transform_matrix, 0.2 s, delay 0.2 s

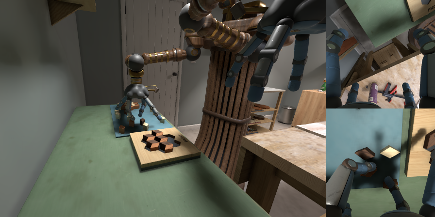R 665 -71 84, 0 0 -100, 90 43 0, 39, tips 0 -29 178, 146 0 158, 0 29 179, -146 0 157. L 633 528 334, 0 0 -100, 0 -100 0, 195, tips 0 110 179, 110 0 179, 0 -110 179, -110 0 179. Base. Camera 1018 635 377, -58 -76 -30, -80 59 4
right matrix: -0.432 0.902 0.000 0.665 0.902 0.432 0.002 -0.071 0.002 0.001 -1.000 0.084; gripper: 0.039; thumb: 0.000 -0.029 0.178; index: 0.146 0.000 0.158; middle: 0.000 0.029 0.179; ring: -0.146 0.000 0.157
left matrix: 1.000 0.000 -0.002 0.633 0.000 -1.000 0.000 0.528 -0.002 0.000 -1.000 0.334; gripper: 0.195; thumb: 0.000 0.110 0.179; index: 0.110 0.000 0.179; middle: 0.000 -0.110 0.179; ring: -0.110 0.000 0.179
base: 0.000 0.000 0.000

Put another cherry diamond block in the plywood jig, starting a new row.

right matrix: -0.477 0.879 -0.002 0.674 0.879 0.477 0.001 -0.116 0.002 -0.001 -1.000 0.071; gripper: 0.038; index: 0.146 0.000 0.157; ring: -0.146 0.000 0.158
left matrix: 1.000 0.000 -0.001 0.633 0.000 -1.000 0.001 0.528 -0.001 -0.001 -1.000 0.335
